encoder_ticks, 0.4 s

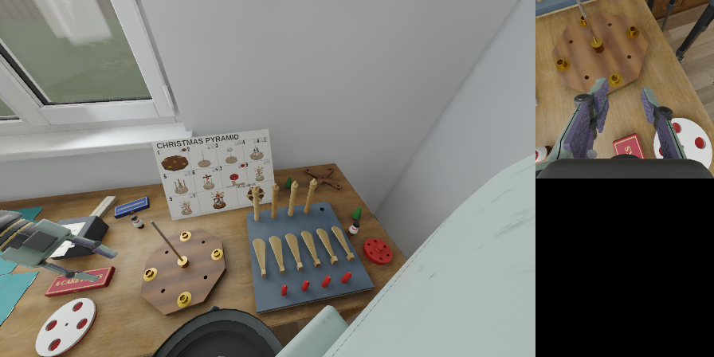R joints -74 103 98 83 42 106 -55, 611 198 137, -43 -49 -76, -72 70 -5, 44. Torso joints 603. Base. Head -35 43. Camera 224 -47 598, 60 -42 -68, -57 -82 0
1203,3216,3164,2994,2528,3254,1421,44,603,0,0,2048,1654,2537

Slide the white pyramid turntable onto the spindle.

1151,3183,3191,2859,2544,3253,1442,97,603,0,0,2048,1654,2537
